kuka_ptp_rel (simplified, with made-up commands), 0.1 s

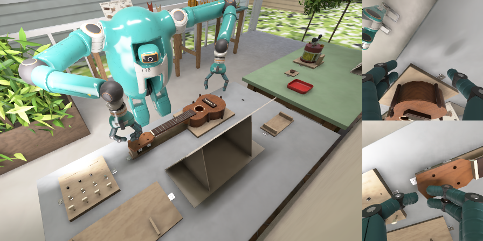R joints 73 69 -65 101 85 -83 -28, 474 -288 96, 3 -1 -100, 25 97 0, 13, tips 0 -16 129, 12 14 131, -12 14 131. L joints 57 98 -72 134 -102 47 94, 332 306 59, 18 -21 -96, 77 64 0, 89, tips 0 54 145, 12 -53 147, -12 -53 147. Torso joints 478. Base. Camera 1004 -347 646, -63 37 -68, 54 84 -3

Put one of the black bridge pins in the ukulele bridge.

R: PTP_REL {A1 -1.67, A2 1.85, A3 0.50, A4 -2.39, A5 0.53, A6 1.21, A7 -2.22}
R: GRIP(12.9)
L: PTP_REL {A1 0.01, A2 0.01, A3 0.01, A4 0.04, A5 -0.03, A6 0.02, A7 0.05}
L: GRIP(89.3)
